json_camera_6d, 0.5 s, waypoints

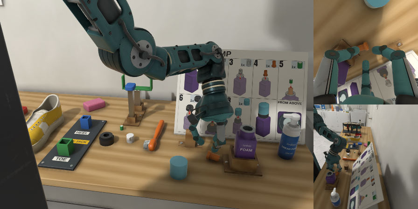R 155 107 741, 2 87 50, -24 -48 84, 34, tips 0 -25 152, 22 13 152, -22 13 152. Base. Camera 482, -1 -90 -44
{"arm": {"position": [0.155, 0.107, 0.741], "rotation": [-0.971, 0.140, -0.196, -0.239, -0.481, 0.844], "gripper": 0.034, "thumb": [0.000, -0.025, 0.152], "index": [0.022, 0.013, 0.152], "middle": [-0.022, 0.013, 0.152]}, "base": [0.000, 0.000, 0.000]}

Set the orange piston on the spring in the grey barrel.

{"arm": {"position": [0.158, 0.147, 0.760], "rotation": [-0.985, 0.111, -0.135, -0.172, -0.488, 0.856], "gripper": 0.034, "thumb": [0.000, -0.026, 0.152], "index": [0.022, 0.013, 0.152], "middle": [-0.022, 0.013, 0.152]}, "base": [0.000, 0.000, 0.000]}
